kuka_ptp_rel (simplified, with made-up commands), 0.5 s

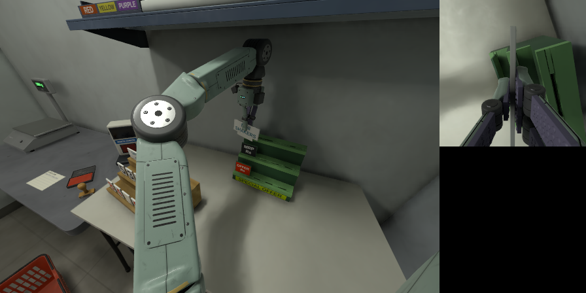R joints 3 123 87 63 63 107 -88, 666 -360 1094, 2 2 -100, 29 -96 -1, 4. Torso joints 605. Base. Camera 236 -38 1353, 75 -36 -56, -43 -90 0

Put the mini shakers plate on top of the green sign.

PTP_REL {A1 14.57, A2 -0.81, A3 6.43, A4 -12.76, A5 1.66, A6 1.27, A7 -14.12}
GRIP(0.0)
